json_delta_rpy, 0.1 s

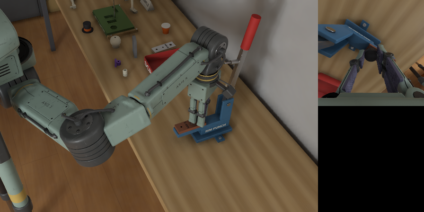R 600 -337 84, 0 0 -100, -95 -31 0, 28. Base. Camera -2 -875 927, 45 54 -71, 78 -63 1

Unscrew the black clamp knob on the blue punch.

{"arm": {"rotation": {"roll": 0.0, "pitch": 0.0, "yaw": 2.7}, "grip": 0.15}}
